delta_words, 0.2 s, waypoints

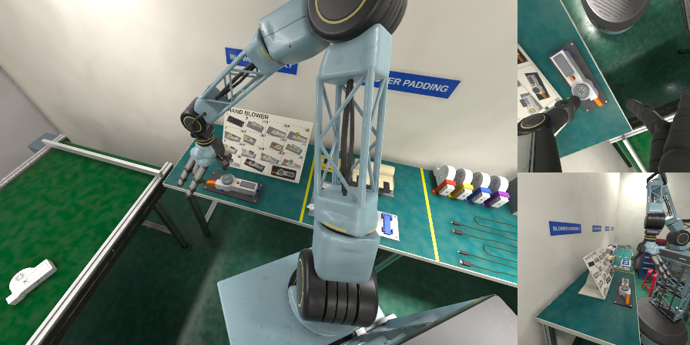R -176 685 543, 0 100 2, -75 1 -66, 80, tips 0 -53 176, 30 125 157, 0 51 178, -30 125 157. Camera 1713, 0 78 62, 100 0 0

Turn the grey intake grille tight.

R left 1 up 3 near 6 tipaway 0 close 1t500500500i500500500m500500500r500500500
